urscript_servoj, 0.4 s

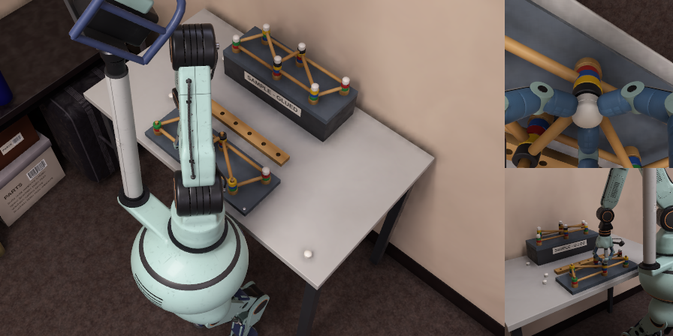R joints -51 17 142 -17 17 -23, 171 238 97, -1 0 -100, 0 100 0, 18, tips 0 -18 131, 15 8 131, -14 8 131. Torso joints 288. Base. Camera -475 -614 1576, 40 38 -83, 68 -74 -1
servoj([-0.8928, 0.2979, 2.4787, -0.3002, 0.3043, -0.3946])
rq_move(223)
set_thumb([0.000, -0.018, 0.131])
set_index([0.015, 0.008, 0.131])
set_middle([-0.014, 0.008, 0.131])
set_torso([0.288])
set_base([0.000, 0.000, 0.0000])

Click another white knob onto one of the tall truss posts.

servoj([-0.8931, 0.2903, 2.4787, -0.2944, 0.3112, -0.4011])
rq_move(249)
set_thumb([0.000, -0.011, 0.127])
set_index([0.004, 0.002, 0.124])
set_middle([-0.004, 0.002, 0.124])
